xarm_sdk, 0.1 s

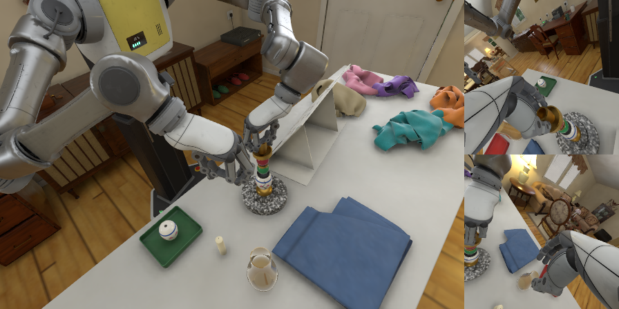R 643 -338 1143, 0 0 -100, 96 30 0, 39, tips 14 23 134, 25 78 136, 7 78 136, -11 44 71. L 614 -128 1035, 0 -1 -100, 64 77 0, 28, tips 15 -28 134, 26 -72 135, 6 -72 135, -11 -43 71. Camera 848 -565 1492, -44 56 -70, 85 51 -12
right.set_servo_cartesian([642.9, -338.4, 1143.5, 179.7, -0.1, 107.2])
right.set_gripper_position(319)
right.move_thumb(14.0, 23.0, 134.2)
right.move_index(25.5, 77.9, 135.8)
right.move_middle(7.0, 78.3, 135.6)
right.move_ring(-10.7, 43.6, 71.1)
left.set_servo_cartesian([614.3, -128.4, 1035.1, -179.9, 0.3, 140.5])
left.set_gripper_position(231)
left.move_thumb(14.8, -27.7, 134.5)
left.move_index(25.9, -72.0, 135.2)
left.move_middle(6.4, -72.0, 135.1)
left.move_ring(-10.9, -43.5, 71.1)

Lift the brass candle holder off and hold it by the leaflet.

right.set_servo_cartesian([642.8, -336.3, 1144.1, 179.7, -0.1, 107.2])
right.set_gripper_position(316)
right.move_thumb(13.8, 22.8, 134.2)
right.move_ring(-10.7, 43.8, 70.8)
left.set_servo_cartesian([614.7, -126.3, 1034.9, -180.1, -0.2, 152.0])
left.set_gripper_position(188)
left.move_thumb(14.8, -30.7, 133.5)
left.move_index(25.9, -71.0, 135.2)
left.move_middle(6.4, -71.0, 135.0)
left.move_ring(-10.9, -43.0, 70.3)
